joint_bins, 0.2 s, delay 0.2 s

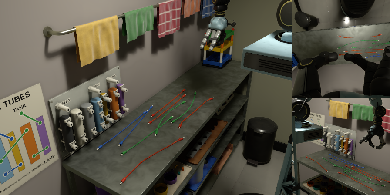R joints 23 34 -6 120 8 26 -125, 546 -262 382, 0 0 -100, 0 100 0, 16, tips 0 -21 158, 30 125 157, 0 18 160, -30 125 157. Torso joints 864. Base. Camera -221 1161 867, 62 -64 -46, -73 -68 -4

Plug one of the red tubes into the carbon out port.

128 128 128 128 128 128 128 26 128 128 128 128 128 128 128 128 128 128 128 128 113 128 128 128
